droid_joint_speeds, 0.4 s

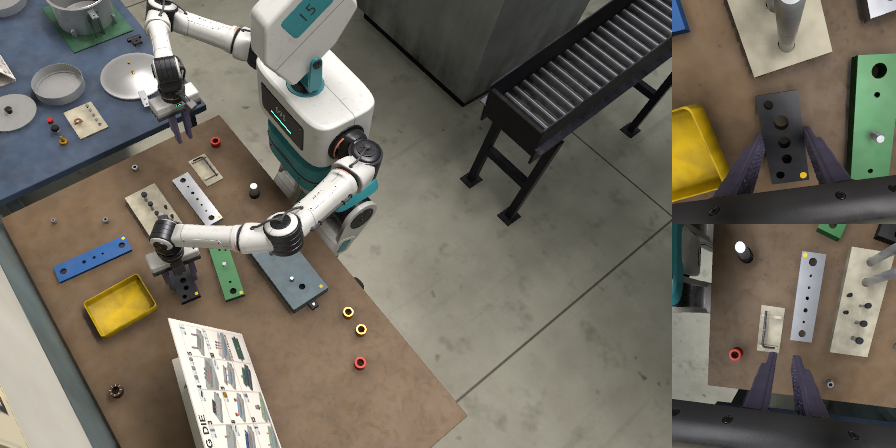R joints 105 52 -83 121 -72 101 -19, 361 -200 181, 0 0 -100, 100 0 0, 23. L joints 95 18 -109 65 -78 77 -53, 571 127 15, 0 0 -100, -99 15 0, 56. Torso joints 356. Base. Camera 693 858 1453, -35 -38 -86, -80 59 7

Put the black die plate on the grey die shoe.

[0.00, 0.00, 0.00, 0.00, 0.00, 0.00, 0.00, 0.82, 0.11, 0.02, 0.05, 0.03, 0.05, 0.11, 0.01, 0.66, 0.000, 0.000, 0.000, 0.000]
